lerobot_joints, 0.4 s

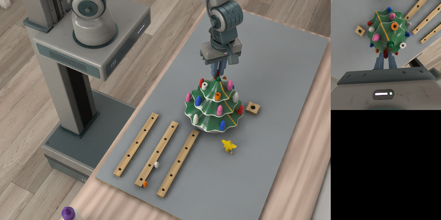R joints -30 31 -46 104 26 56 17, 546 -41 191, 0 0 -100, -69 -73 0, 13. Torso joints 574. Base. Camera 786 -860 1155, -27 52 -81, 89 46 0
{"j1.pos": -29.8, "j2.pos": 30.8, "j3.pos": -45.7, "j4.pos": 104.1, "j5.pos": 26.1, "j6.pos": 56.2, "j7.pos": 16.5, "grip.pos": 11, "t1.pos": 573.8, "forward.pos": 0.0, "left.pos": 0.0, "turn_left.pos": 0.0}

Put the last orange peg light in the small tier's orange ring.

{"j1.pos": -29.9, "j2.pos": 30.6, "j3.pos": -45.9, "j4.pos": 103.8, "j5.pos": 25.8, "j6.pos": 56.7, "j7.pos": 16.7, "grip.pos": 25, "t1.pos": 573.9, "forward.pos": 0.0, "left.pos": 0.0, "turn_left.pos": 0.0}
